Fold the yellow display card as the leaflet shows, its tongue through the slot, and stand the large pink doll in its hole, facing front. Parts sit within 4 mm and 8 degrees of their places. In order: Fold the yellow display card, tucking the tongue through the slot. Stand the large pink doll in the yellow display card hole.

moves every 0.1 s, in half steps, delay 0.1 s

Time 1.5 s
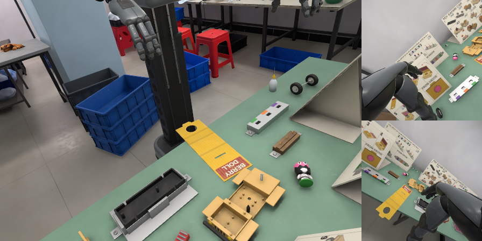C536 R464551414500600500555500416096t517487622i529606624m506607625r482607621e398446479 L574548439500600500445499584096t517513622i529394623m506393625r482393621e593529540

hold
B504500495
B516500483
B530499467
R502506490 L502506488 B542498453
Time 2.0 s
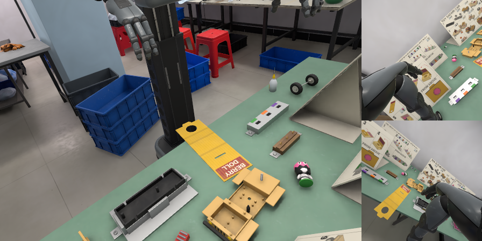C536 R462550412500600500552500415096t517487622i529606624m506607625r482607621e398446478 L573547433500600500448500585096t517513622i529394623m506393625r482393621e595529535

L501508484 B550497444
B554497442
R496500499 B552497445
B545498453
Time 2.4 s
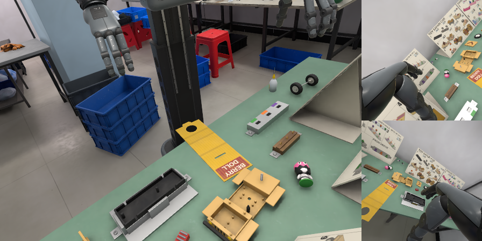C536 R449552394499600501537501407096t517487622i529606623m506607625r482607621e397446473 L562549396499600501463499593096t517513622i529394623m506393625r482393621e600529497

R499496508 B535499464
B522499478
R501496506 L501496508
R501496506 L503496510
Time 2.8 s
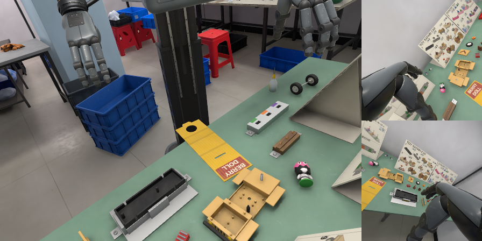C536 R440552386500600501527501404096t517487622i529606623m506607625r482607621e396446468 L552549376500600501473499596096t517513622i529394623m506393625r482393621e601529469

hold
hold
L500502496
hold
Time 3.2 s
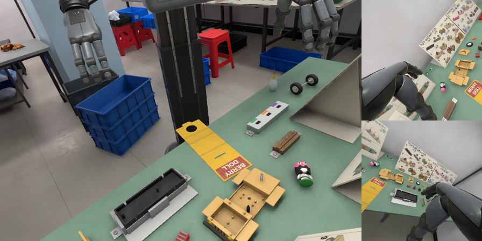C536 R441551387500600500528500404096t517487622i529606623m506607625r482607621e397446468 L553548379500600500472500596096t517513622i529394623m506393625r482393621e601529469

hold
hold
hold
hold
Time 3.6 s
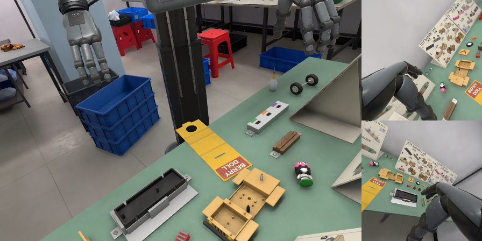C536 R441551387500600500528500404096t517487622i529606623m506607625r482607621e397446468 L553548378500600500472499596096t517513622i529394623m506393625r482393621e601529469

R500502498 L500502498
R500514498e500514500 L500514498e500514500
R500530500e502530500 L500530500e500530500
R500542502e498542500 L500542502e500542500
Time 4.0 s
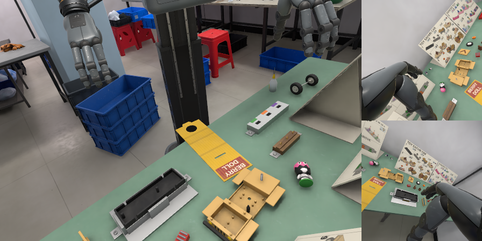C536 R441554387500600500528500404096t517487622i529606623m506607625r482607621e396447468 L553551378500600501472499596096t517513622i529394623m506393625r482393621e601530469

R500544500e496546498 L500544500e500542500
R500542500e500542500 L500542500e500542500
R500530500e508528505 L500528500e500534498
L500512500
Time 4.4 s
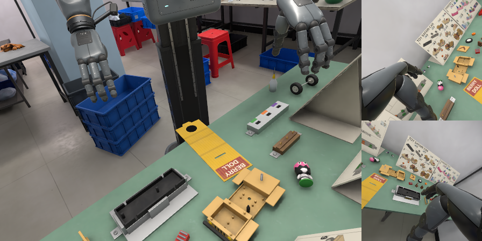C536 R441563387500600500528500404096t517487622i529606623m506607625r482607621e396456468 L553560378500600501472499596096t517513622i529394623m506393625r482393621e601539469

hold
hold
hold
L500502500
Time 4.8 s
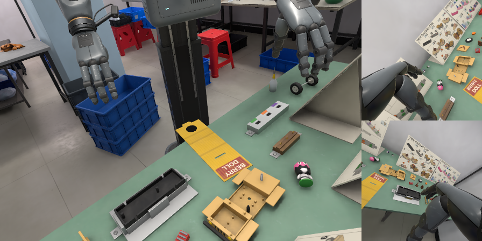C536 R441564387500600500528500404096t517487622i529606623m506607625r482607621e397458468 L553561378500600500472500596096t517513622i529394623m506393625r482393621e601541469

hold
Lr500502500
Lr502520501
Lr504551488
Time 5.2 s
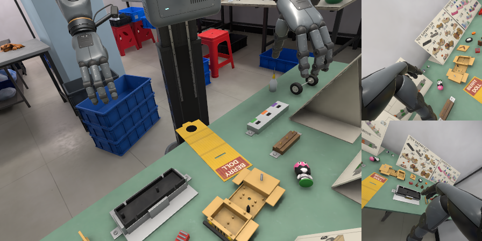C536 R441564387500600500528500404096t517487622i529606623m506607625r482607621e397458468 L553561378500600500472499596096t517513622i529394623m506393625r483399622e601541469

Lr505561459
Lr503542450
hold
R500500500
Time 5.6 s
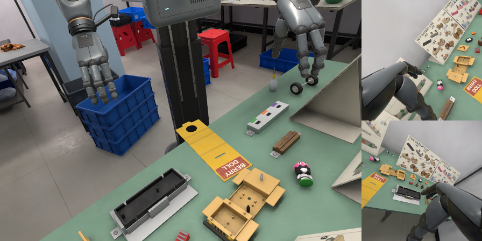C536 R441564387500600500528500404096t517487622i529606623m506607625r482607621e397458468 L553561378500600500472499596096t517513622i529394623m506393625r487460574e601541469

Lr500500494
R499498492498502498500t500502501i500498501m500497500r500497500 L496506502498502502500t500497501i500502501m500503500r500499495
R490492451487518493500t500508502i499492501m500492500r501492500 L479538506485518511500t500492502i499508501m500508500
R483490414477532488500t500511501i499489501m500488500r501488500 L463566511474532520500t500488502i499511501m500512500
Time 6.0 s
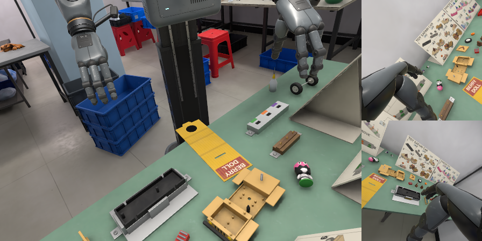C536 R440563382502600496522496403096t517490623i529602625m506603625r482603621e393462467 L551564378496600496478503597096t517510623i529398625m506397625r487460567e602544473

R490498427483528489500t500510501i499488500m500488500r501489500 L465558515479528516500t500490501i499512500m500512500
R500508454495518494500t500512500i499489500m500488500r501488500 L479532514485518509500t500489500i499511500m500512500
R505512470500512496500t500512500i499488500m500488500r501488500 L485520513487512507500t500491500i499512500m500512500
R506512474500510496500t500511500i499488500m500488500r501488500 L487520513489510507500t500490500i499512500m500512500
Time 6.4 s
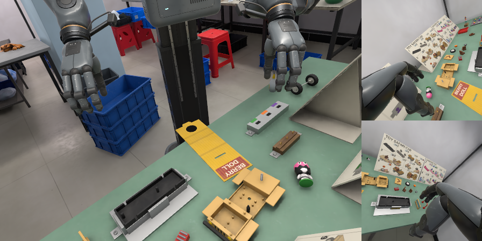C536 R439564370506599489507488401070t517503624i527588625m506589625r484589621e385472462 L545572380487598485492514599070t517497624i527411625m506411625r487460566e604550482

R508510473500508496500t500511500i499489500m500488500r501488500 L487520513490510505500t500490500i499511500m500512500
R504510472500510496500t500510500i499494500m500489500r501490500e449626488 L487518513490510505500t500491500i499512500m500512500
R496510474501512494500t500509500i500495500m500495500r500495500e452644496 L485518511490510505500t500491500i499507500m500511500
R500516472504510494500t500502500i500496500m500497500r500497500e475634486 L483522515488512505500t500491500i499506500m500505500
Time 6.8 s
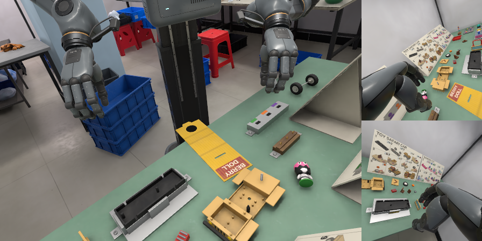C536 R440566364509599489499489401043t517517624i526577625m506575625r485575621e377491458 L542577383481596478499522598043t517485624i526427625m506426625r487460566e604553488

R529530468512506495500t500503500e504630456 L475532530479518506500t500498500i500501500m500501500
R557546465520500496500t500507498i500495499m500496499 L468542543473522510500t500491498i499508499m500506498r500500499
R575552464528496496500t500501500i500499500m500499500e551612422 L465548553469526509500t500497500i500501500m500502500r500500501
R593552470532488499500t500499500i500501500e574594412 L461552563463528509500t500490498i500505499m500504499r500500499
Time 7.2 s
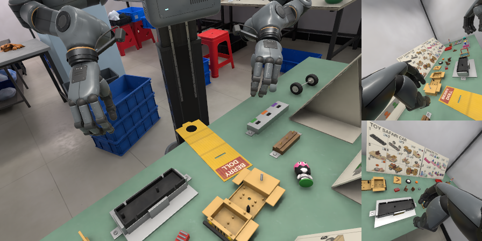C536 R450576357513599505496505400032t517523623i526571624m506572624r485573621e380525445 L535585391471589464513541590027t517476623i525433624m506433624r487460566e603561505

R608550481536478501500 L456558575461528509500t500499500i500498500m500498501r500500501
R617542492536470503500t500499500m500501500 L455560581461526509500t500501500
R618532500534466507500 L457560581461526509500
R618524508531462511500 L459562579463524509500
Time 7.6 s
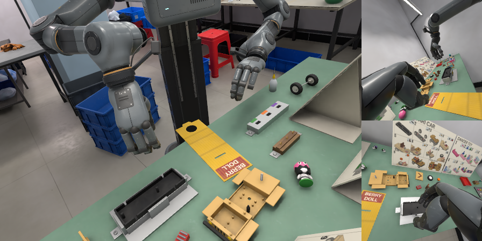C536 R475585355506594534516533407037t517520623i526573625m506573625r485573621e402537425 L525597408457573447526566570027t517475623i525432624m506431625r487460567e590571529

R621518516531456513500 L461566579465522511500
R622510524529452514500 L465566577465520511500
R618508530525452514500 L467568578465520511500
R596514526519462512500 L471566578465518513500
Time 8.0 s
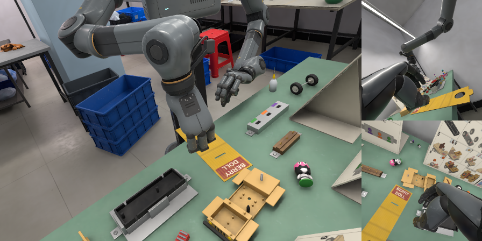C536 R497588360484584552538553425037t517520623i526573625m506573624r485573621e424537414 L517608423445556438530582548028t517476623i525431624m506431625r487460567e579574540

R573526520511474509500 L470564570469516513500
R547536512504488504500 L468558541475512512500
R528542502 L469548509483508509500
R496498496500500500500 L500498498500500500500 B500500500
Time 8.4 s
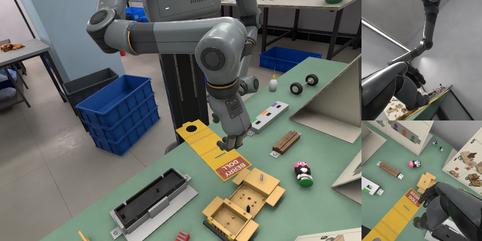C536 R512595364470579554547561436037t517520623i526573625m506573624r485573621e446537411 L511618435436539434526592529028t517476623i525431624m506431625r487460567e572577541

hold
hold
hold
L500500500
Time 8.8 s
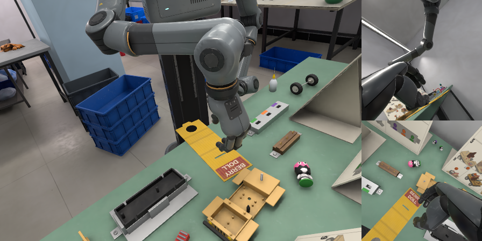C536 R510592364470578554546562437037t517520623i526573625m506573624r485573621e444536411 L511618435435539434526592528028t517476623i525431624m506431625r487460567e572577541

R500502498
R508514497 L488504495502492496500
R520526498 L475510492503484492500
R526532498 L475518488503486494500
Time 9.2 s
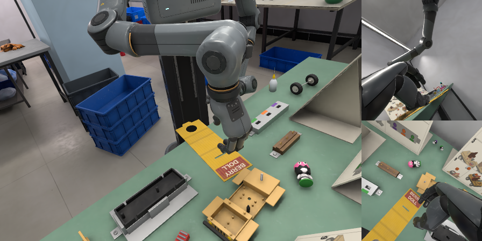C536 R513595363470578555546562437037t517520623i526573625m506573624r485573621e447537411 L509619434440541431527591531028t517476623i525431624m506431625r487460567e567578543

R526534496 L481524482
R529536494 L486528477500496500500
R529534494 L488530475
R516522497498502498500 L491520483
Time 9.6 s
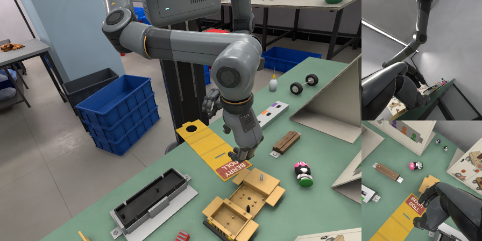C536 R518602362470578555546562437037t517520623i526573625m506573624r485573621e454538412 L505624429443542429526591532028t517476623i525431624m506431625r487460567e563580540

L496506496502500498500
R500500502 L498500502
hold
Lt500499500i500501500m500502500
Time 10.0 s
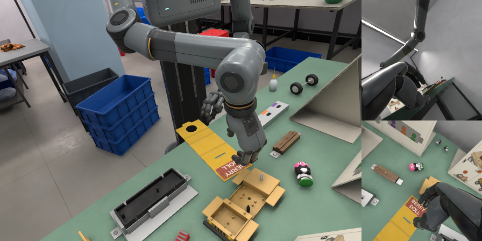C536 R519604362471579554546561436037t517520623i526573625m506573624r485573621e457538413 L504626428444543429527590533028t517476623i525431624m506431625r487460567e562581537

L491502489t500496500i500504500m500505500
L478506480m500505500
L474506476t500496500i500504500m500505500
L478502478t500497500i500504500m500505500
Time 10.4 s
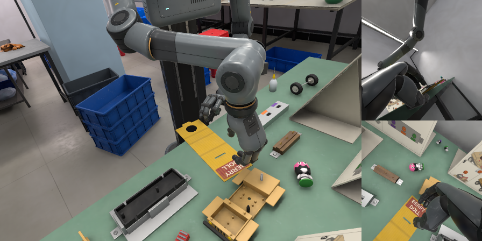C536 R519604362471579554546561436037t517520623i526573625m506573624r485573621e457538413 L502627425444543429527591533021t517472623i525435624m506436625r487460567e560582535

L482500480t500497500i500504500m500505500
L483500483t500497500i500504500m500505500
L489500489t500496500i500504500m500505500
Li500504500m500505500
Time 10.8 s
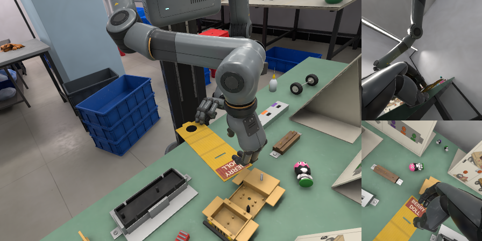C536 R519604362471579554546561436037t517520623i526573625m506573624r485573621e457538413 L497627421444543429527590533010t517468623i525440625m506443625r487460567e557584531

Lt500496500i500505500m500506500
L500500500t500496500i500505500
Lt500496500i500505500m500501499
Lt500499500i500501500m500503499
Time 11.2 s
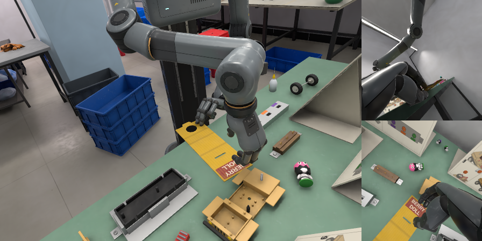C536 R519604362471579554546561436037t517520623i526573625m506573624r485573621e457538413 L497627421444543429527590533003t517465624i524445625m506446626r487460567e557584530

Lt500492497i500503498m500507497r500500498
Lt501486495i500506497m500510496r500500497
Lt502483494i499507497m500511495r500500497
Li499507497m500511494r500500497
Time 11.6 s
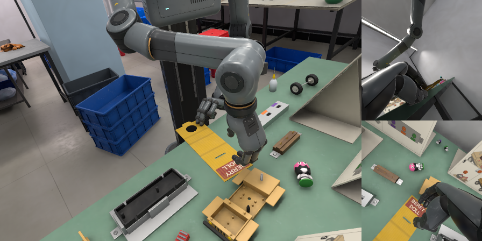C536 R519604362471579554546561436037t517520623i526573625m506573624r485573621e457538413 L497627421444542429527591533000t517463623i524447624m506447625r487460565e557584530

Lr500500497
Lr500500497
Lr500500497
hold
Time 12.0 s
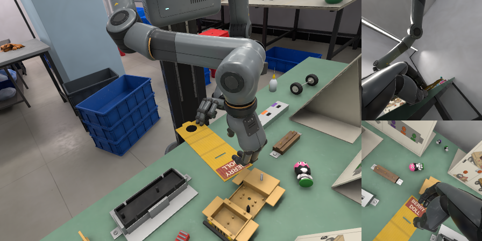C536 R519604362471579554546561436037t517520623i526573625m506573624r485573621e457538413 L497627421443542429526591533000t517463623i524447624m506447625r487460561e557584530

L500502502500500500500m500511494r500499497
L497504510484502499500
L492508517464504499500
L490514517452506498500r500499499
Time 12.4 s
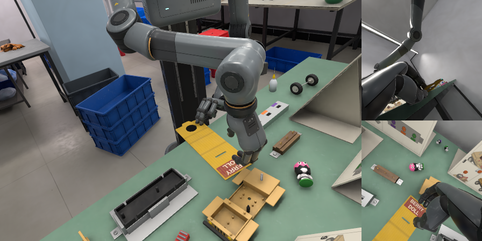C536 R519604362471579554546561436037t517520623i526573625m506573624r485573621e457538413 L497627422443536426527593524000t517462623i524447624m506448625r487459558e556584530

L493520511450506500500
L495524506452504500500
L496526504454504500500
L500518500466504499500
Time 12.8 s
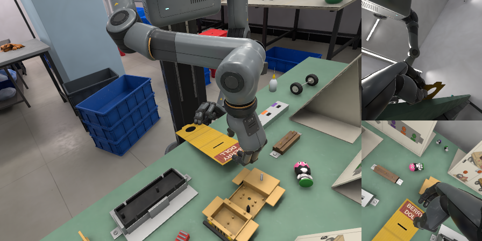C536 R519604362471579554546561436037t517520623i526573625m506573624r485573621e457538413 L495631425441506420527595487000t517462623i524448623m506449624r487458557e551586515

hold
hold
hold
R500502502500498500500r500499500
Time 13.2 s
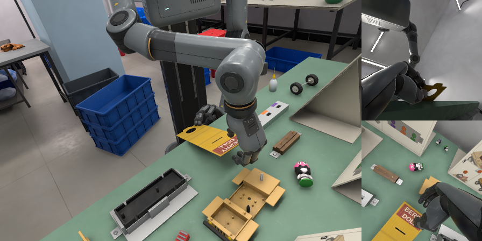C536 R519604362471579554546561436037t517520623i526573625m506573624r485573621e457538413 L495632425440498420528593477000t517462623i524448623m506449624r487458557e547585503

R501512512500496500500t500505500i500495500m500495500r500495500
R502522524500496500500r500495500 L500500500500500500500
R498526526i500495500m500495500r500494500 L500500500
R492524521t500504500i500495500m500495500r500494500
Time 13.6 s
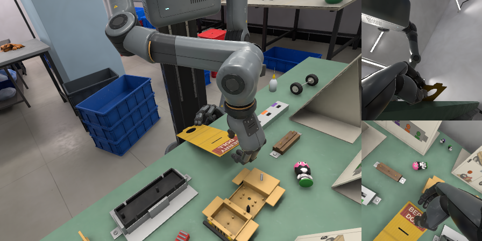C536 R519608366470579553548561437027t517525623i525568625m506568625r486568621e454541414 L495632425440498420528593477000t517462623i524448623m506449624r487458557e547585503

R493514511i500495500m500495500r500494500
R498504504t500504500i500495500m500495500r501494500
Rt500504500i500495500m500495500r501494500
Rt500504500i500495500m500495500r501494500
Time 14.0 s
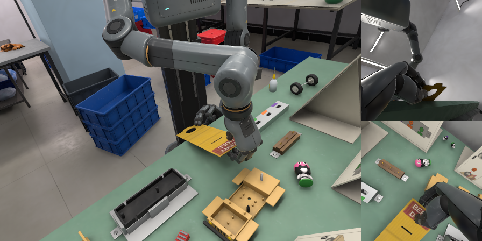C536 R518610368470579553548561437017t517529623i525562625m506562625r486560621e452543414 L495632424440498420528593477000t517462623i524448623m506449624r487458557e547585503

Rt500504500i500495500m500495500r501494500
Rt500504500i500495500m500495500r501494500 Lt501484494i500505499m500509496r500499499
Rt500504500i499495500m500495500r500495499
Rt500504500i499494500m500495500
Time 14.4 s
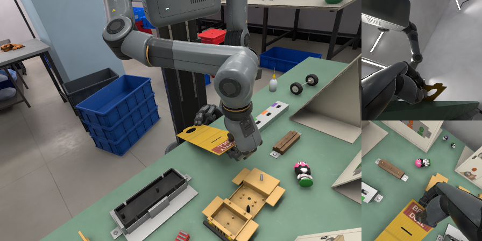C536 R518610368470579553548561437008t517533624i524557625m506556625r487554621e452543414 L495632425440498420528593477000t517462623i524448624m506449624r486457557e547585503

Rt500501500i500496500m500498500r500499500
Rt500506498i500497498m500499499r500499499
Rt501513495i500494496m500498498r500498499
Rt502518494i499492496m500497498r500497499
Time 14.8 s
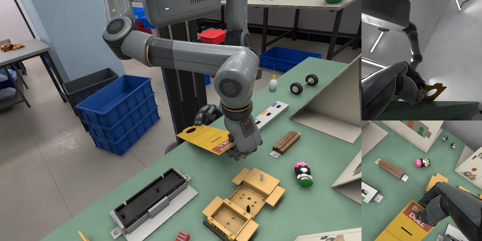C536 R518610368470579554548561437002t517535623i524553624m506553624r487553621e452543414 L495632425440498420528593477000t517462623i524448624m506449625r486457556e547585503

Rt502516494i499493497r500497499
Ri499492497m500496498
Rr500496498
R500500498500500500500
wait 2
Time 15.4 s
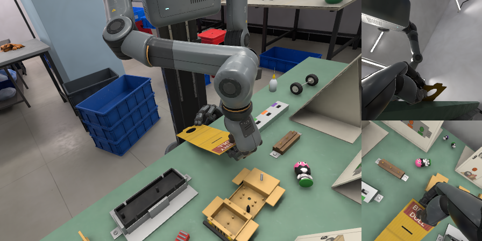C536 R518610368470579554548561437000t517537623i524552624m506552623r487552621e453543414 L495632424440498420528593476000t517462623i524448624m506449625r486457556e547585503

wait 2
Le488498499
Le478498498
hold
R498508500498500500500 L498494502513500507500e487504531
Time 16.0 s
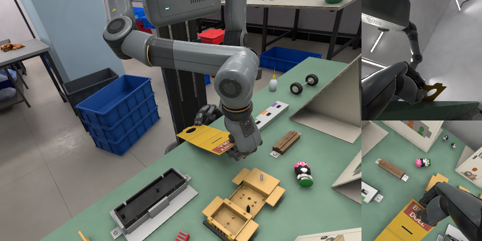C536 R518610368470579554548561437000t517537623i524552624m506552623r487552621e453543414 L495632424440498420528593476000t517462623i524448624m506449625r486457556e545585503

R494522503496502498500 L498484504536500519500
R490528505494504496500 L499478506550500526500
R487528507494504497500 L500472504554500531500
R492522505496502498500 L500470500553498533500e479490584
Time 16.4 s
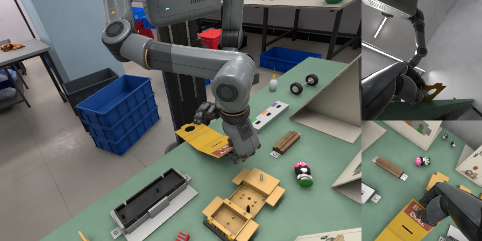C536 R517614368472581552548558435000t517538622i524553624m506552623r487552620e449546416 L495629425438511422513599504000t517462623i524448624m506449625r486457556e542585521

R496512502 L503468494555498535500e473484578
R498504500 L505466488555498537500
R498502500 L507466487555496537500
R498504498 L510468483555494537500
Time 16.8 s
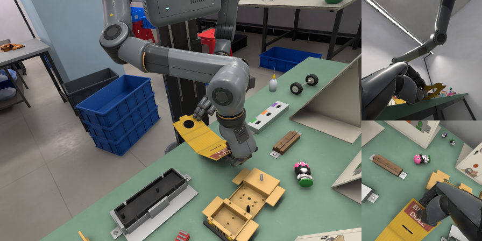C536 R516616368473582551548557434000t517538622i524553624m506552623r487551620e449546416 L495622424434526430487589544000t517462623i524449624m506449625r486457556e538582537

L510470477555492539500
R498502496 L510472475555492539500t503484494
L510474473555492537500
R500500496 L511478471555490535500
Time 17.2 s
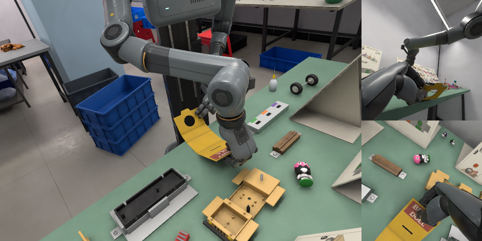C536 R516616367473581551548558434000t517538622i524553624m506552623r487551620e449546416 L498616419428534439463555575000t517462623i524448624m506449625r486457556e537579544

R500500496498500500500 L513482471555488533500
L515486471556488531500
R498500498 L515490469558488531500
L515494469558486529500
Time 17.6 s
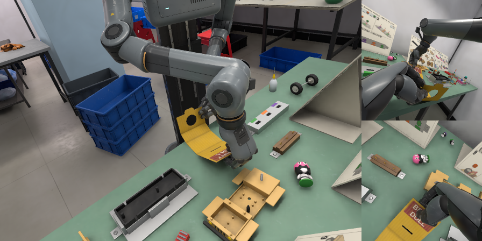C536 R516616367473582551548557434000t517538622i524553624m506552623r487551620e450546416 L500612414424538447449515585000t517462623i524448624m506449625r486457556e538579544

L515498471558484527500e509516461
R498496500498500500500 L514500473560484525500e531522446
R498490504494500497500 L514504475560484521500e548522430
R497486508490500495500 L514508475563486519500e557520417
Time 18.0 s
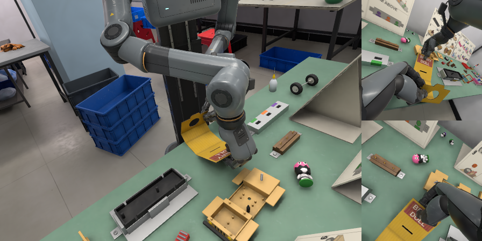C536 R516616367473582550548557433000t517538622i524553624m506552623r487551620e449546416 L503612408420541456442466574000t517462623i524448624m506449625r486457556e542583536

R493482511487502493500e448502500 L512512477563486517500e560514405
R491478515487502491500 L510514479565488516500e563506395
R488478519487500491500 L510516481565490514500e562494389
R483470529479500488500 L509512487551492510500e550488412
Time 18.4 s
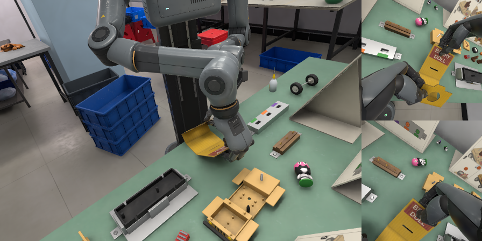C536 R514611369478588542551547428000t517538622i524553624m506552623r487552620e435547416 L505615403417548471444426537000t517462623i524448624m506449625r486457556e558585510

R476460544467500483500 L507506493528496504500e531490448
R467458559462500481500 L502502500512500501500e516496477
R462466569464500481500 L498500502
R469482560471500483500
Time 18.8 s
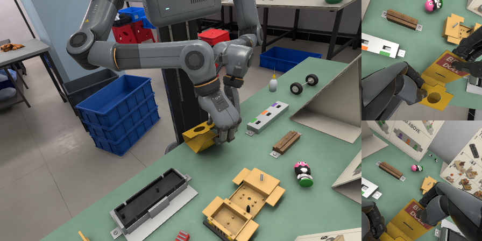C536 R509603379490598518556520419000t517538622i524552624m506552623r487551620e413549425 L506616402416549478447418520000t517462623i524448624m506449625r486457556e562584503

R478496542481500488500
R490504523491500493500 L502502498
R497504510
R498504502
